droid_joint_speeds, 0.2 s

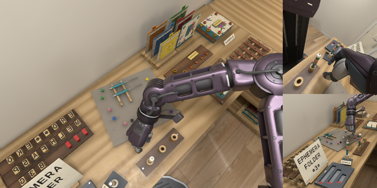R joints 108 27 -118 106 -37 54 116, 357 7 139, -18 -10 -98, -48 88 0, 14, tips 12 21 104, 13 58 105, 5 37 62, -8 34 56, -18 33 50. Torso joints 623. Camera 269 70 737, 39 -18 -90, -37 -93 3

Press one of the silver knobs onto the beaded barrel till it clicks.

[-0.34, -0.01, -0.08, -0.74, -0.01, 0.05, -0.20, 0.82, 0.000, 0.000, 0.000, 0.000, 0.000, 0.000, 0.000, 0.000, 0.000, 0.000, 0.000, 0.000, 0.000, 0.000, 0.000, 0.000]
